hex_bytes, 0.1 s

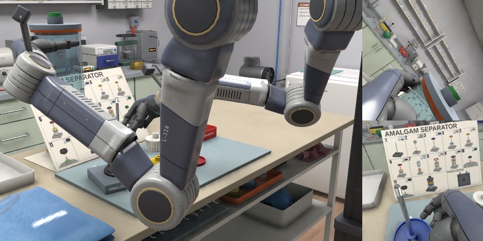R -157 355 1123, -59 77 -25, -39 1 92, 24, tips 16 20 124, 15 74 126, 6 43 74, -10 40 66, -22 39 59. L -282 90 930, 38 -12 92, 92 0 -39, 94, tips 15 7 124, 20 -101 125, 4 -102 126, -13 -102 122, -28 -103 103. Base. Camera 515, 0 28 96, 100 0 0

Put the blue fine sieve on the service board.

7F380586D800800800D0E8008008008008008008008008008008008008008008008008008008008008002C9800800800800800800800800800800800800800800800800800800
